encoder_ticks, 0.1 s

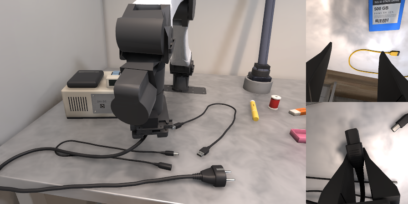R joints -7 43 69 85 94 -20, 394 -367 41, -30 -4 -95, -23 97 3, 19. L joints 0 22 80 75 88 1, 396 296 112, 4 -4 -100, -2 100 -4, 75. Camera 818 -288 301, -89 -14 -43, -16 99 2
1971,2538,2833,3015,3120,1820,19,2043,2293,2964,2906,3048,2056,75

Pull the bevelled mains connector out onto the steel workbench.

1971,2539,2840,3006,3126,1833,9,2043,2293,2964,2906,3048,2056,75
